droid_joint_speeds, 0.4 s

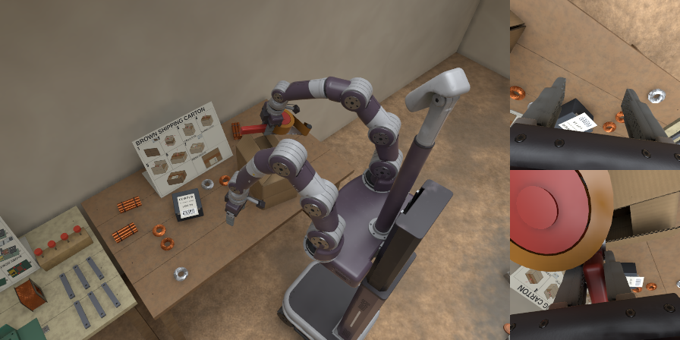R joints -16 16 19 79 0 50 -46, 529 -54 362, 25 8 -96, -86 48 -18, 26. L joints 14 16 13 120 1 23 -2, 400 270 233, 12 3 -99, -23 97 0, 75. Torso joints 776. Base. Camera -185 795 1494, 42 -46 -78, -74 -67 -1

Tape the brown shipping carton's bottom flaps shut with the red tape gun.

[-0.01, 0.02, -0.01, -0.02, -0.01, 0.01, 0.02, 0.84, 0.02, 0.01, 0.00, -0.01, 0.02, 0.00, -0.03, 0.20, 0.000, -0.008, -0.096, -0.251]
